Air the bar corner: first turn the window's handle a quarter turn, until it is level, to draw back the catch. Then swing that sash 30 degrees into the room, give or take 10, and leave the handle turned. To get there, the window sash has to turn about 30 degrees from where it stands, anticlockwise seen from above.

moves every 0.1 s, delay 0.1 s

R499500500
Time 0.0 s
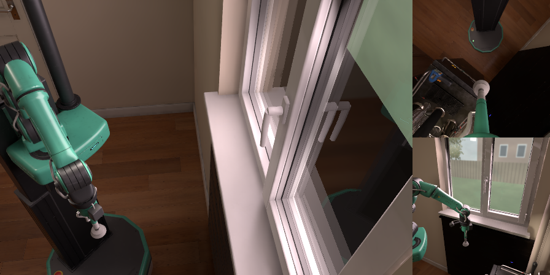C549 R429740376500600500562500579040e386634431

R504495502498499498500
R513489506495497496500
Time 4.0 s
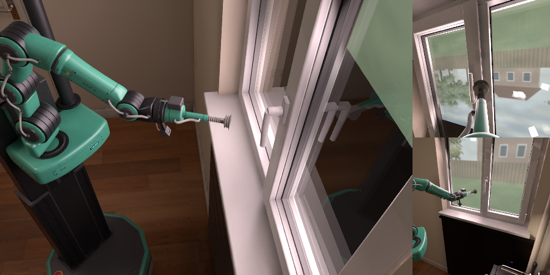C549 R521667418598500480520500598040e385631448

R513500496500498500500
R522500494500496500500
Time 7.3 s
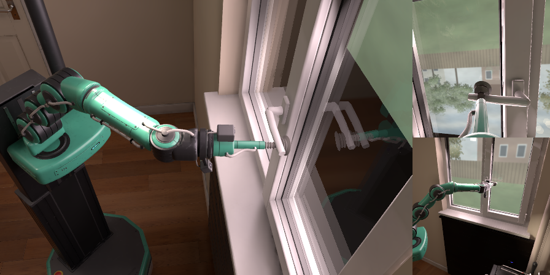C549 R552647381600501501499501600040e415647423

R475479498500496499500
R470481495501496499500
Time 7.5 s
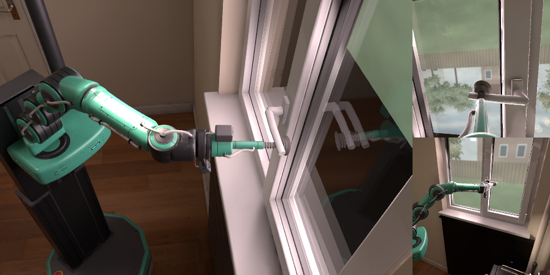C549 R550647381600500502498501600040e414646423

R465483491501495500500
R461485489500495500500
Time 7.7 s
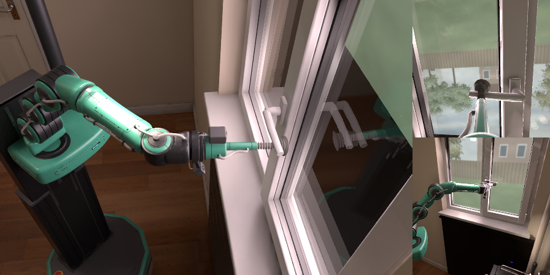C549 R547647381600500506494501600040e411645423

R459487487500494499500
R460488485500495499500
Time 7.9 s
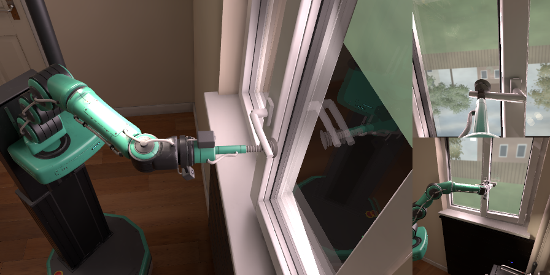C549 R540647379599501510490500599040e408643422

R462488484500495500500
R464488483500495500500
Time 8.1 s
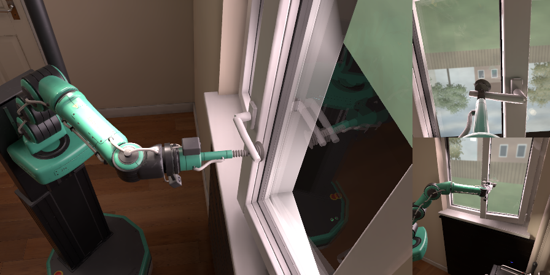C549 R532647376599500515485500599040e405643420

R466488482500496499500
R467488481500497499500
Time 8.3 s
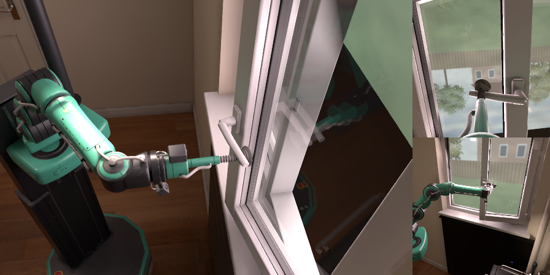C549 R526647372598501520480500598040e403643417

R470488482500497499500
R474488484500498499500
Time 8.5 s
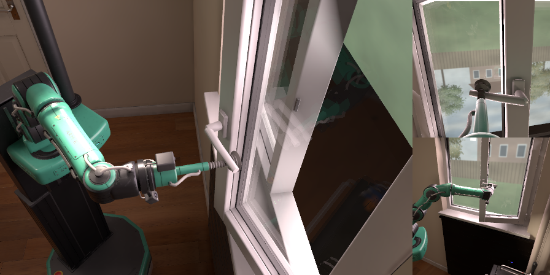C549 R520647369597501524476500597040e402644414

R480488488500499499500
R486488492499500500500
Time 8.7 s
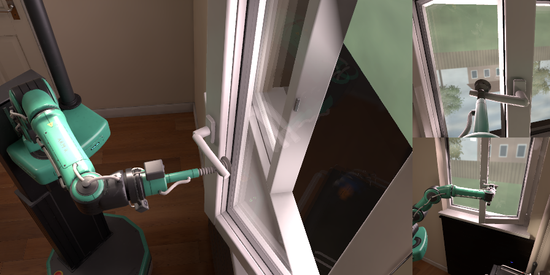C549 R515647365596500527473500596040e401646411

R491488497
R494488499499502499500
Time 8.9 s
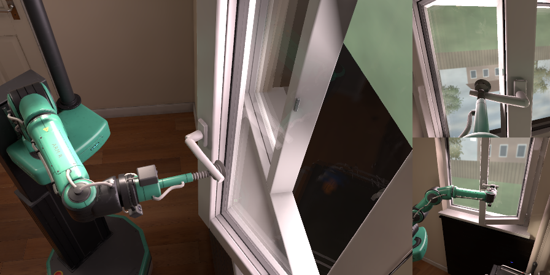C549 R513647363596500529471499596040e401647409

hold
hold
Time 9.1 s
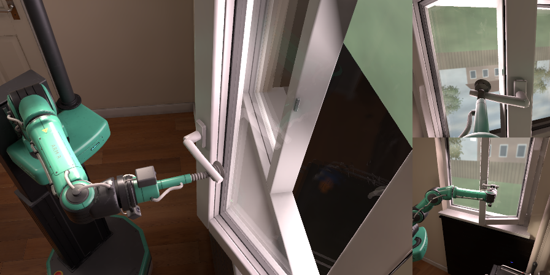C549 R512647363596500529471499596040e400647409

R496494501
R496501501
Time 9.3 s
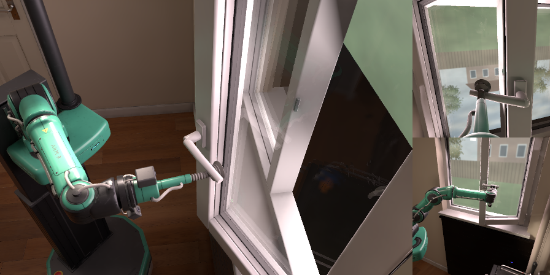C549 R512647363596500529471499596040e400647409

R495510501
R493518499
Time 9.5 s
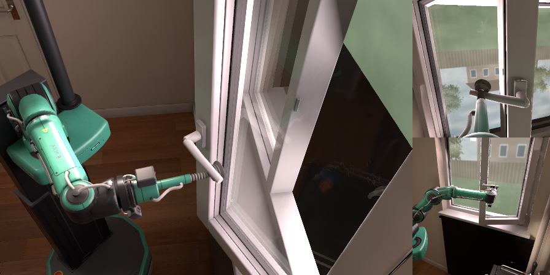C549 R512647363596499528472500596040e400646409

R485521495
R475516489
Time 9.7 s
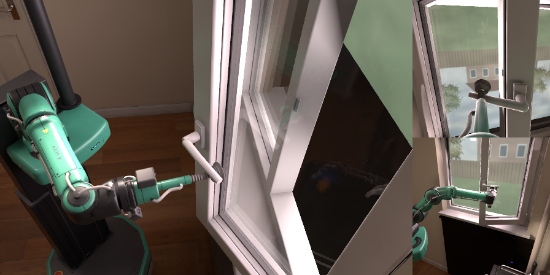C549 R512649363596499528472501596040e400646410

R469512484
R463509480
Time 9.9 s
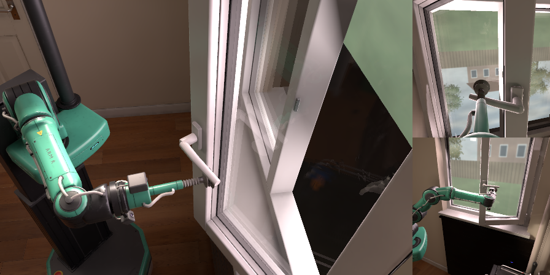C549 R507652361596499527473501596040e398645409

R460508479
R459505480
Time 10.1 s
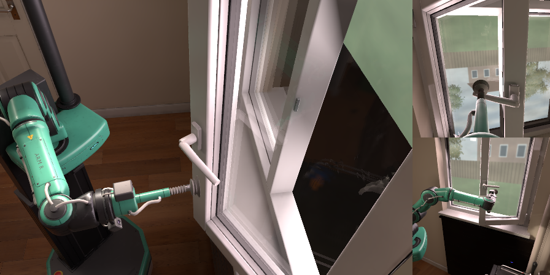C549 R499654357596500527473501596040e395645408

R465503485
R474501489
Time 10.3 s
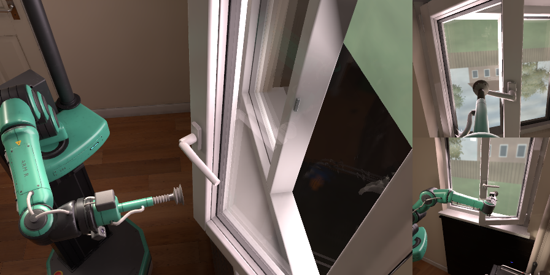C549 R491655353596500527473501596040e392646406

R486501495
hold
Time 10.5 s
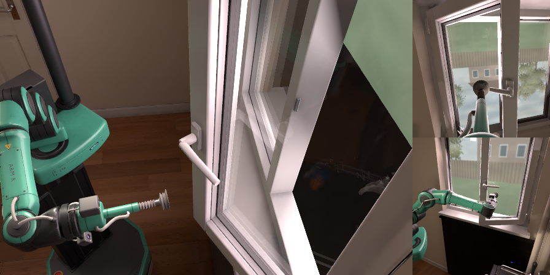C549 R486655350596500527473501596040e390646405

hold
R499499501
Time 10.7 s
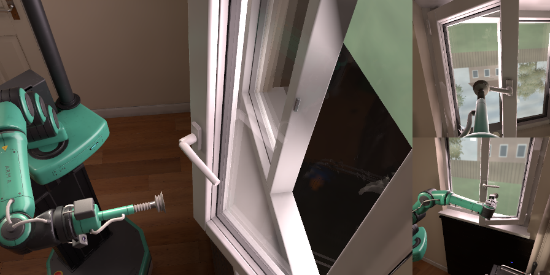C549 R484655350596500527473500596040e389646405

hold
hold
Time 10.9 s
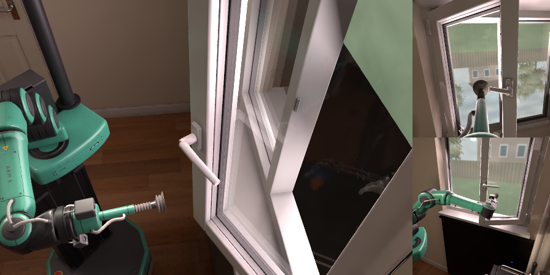C549 R484656350596500527473500596040e389646405

R498498501
R498498502
hold
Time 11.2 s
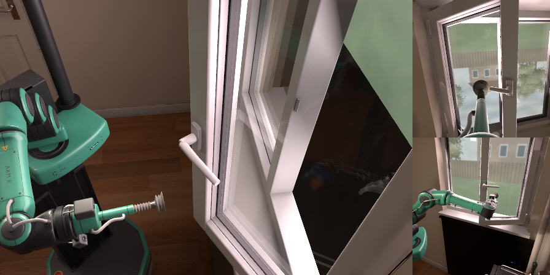C549 R484655350596500527473500596040e389646405

hold
hold
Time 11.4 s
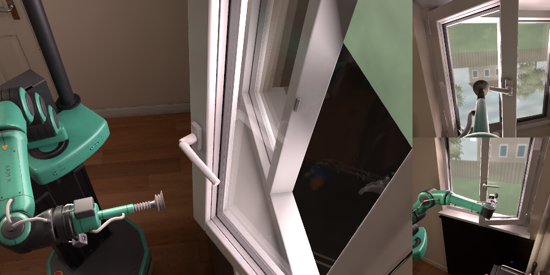C549 R484655350596500527473500596040e389646405

hold
hold
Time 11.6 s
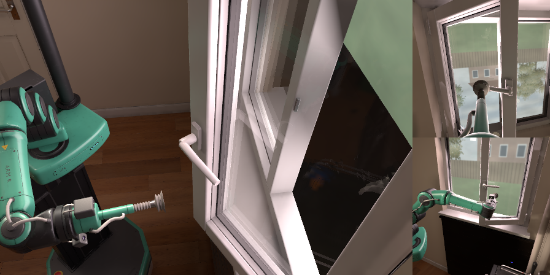C549 R484655350596500527473500596040e389646405

hold
hold
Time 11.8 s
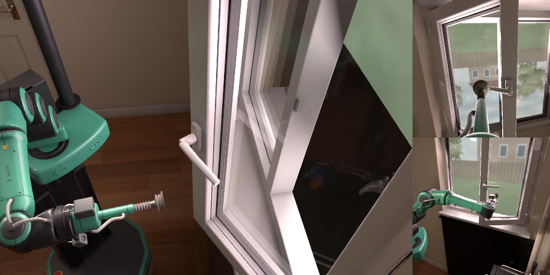C549 R484655350596500527473500596040e389646405

hold
hold
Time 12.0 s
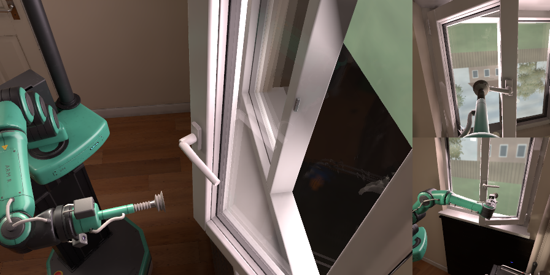C549 R484655350596500527473500596040e389646405

done
